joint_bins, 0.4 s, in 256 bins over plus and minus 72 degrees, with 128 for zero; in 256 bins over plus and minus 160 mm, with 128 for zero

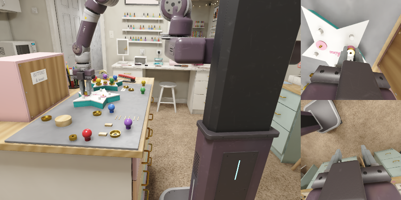R joints 13 22 34 113 0 11 -90, 349 -257 178, 0 0 -100, 98 -22 0, 63. L joints 65 57 30 65 1 27 102, 253 597 62, 1 0 -100, 22 98 0, 23. Torso joints 869. Base. Camera -646 351 348, 93 -10 -35, -10 -100 2

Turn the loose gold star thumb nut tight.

128 128 128 128 128 128 128 171 128 128 128 128 127 128 109 32 128 128 128 128
